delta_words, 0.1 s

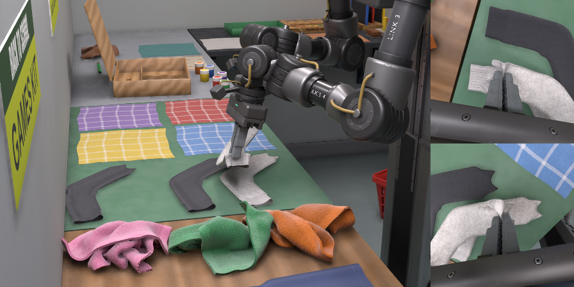R 79 526 1604, -12 99 -8, 57 14 81, 3. L 38 526 1387, -24 97 -7, -31 -1 95, 3. Base. Camera 1437, 0 34 94, 100 1 0

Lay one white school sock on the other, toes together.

R right 13 down 11 near 1 tipnear 1 tipleft 1 close 3 L right 11 down 11 near 1 tipaway 0 close 3 B500500500
